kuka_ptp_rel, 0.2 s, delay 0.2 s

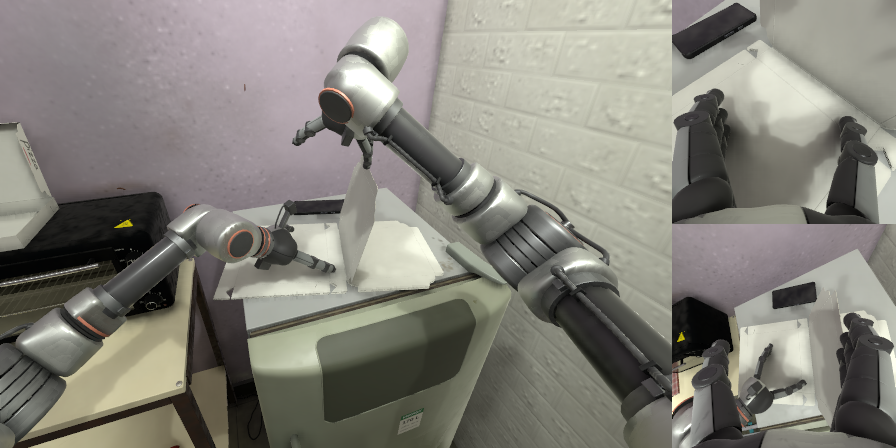R joints 84 15 -50 91 45 -100 154, 747 -108 260, 68 12 -72, -7 -97 -23, 126, tips 0 -76 145, 23 74 147, 0 74 147, -23 73 147. L joints 65 19 -55 79 -121 56 -96, 718 -34 25, 55 -57 -61, -77 -63 -11, 126, tips 0 76 144, 23 -74 147, 0 -74 147, -23 -74 146. Torso joints 880. Base. Head -9 32. Camera 137 -14 453, 84 -13 -52, -16 -99 0

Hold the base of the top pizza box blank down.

R: PTP_REL {A1 0.56, A2 -3.48, A3 -2.36, A4 -2.27, A5 -2.04, A6 1.62, A7 2.75}
L: PTP_REL {A1 -0.27, A2 -0.03, A3 -0.10, A4 -0.06, A5 -0.18, A6 -0.28, A7 -0.04}
SET_torso({t1 3.4})
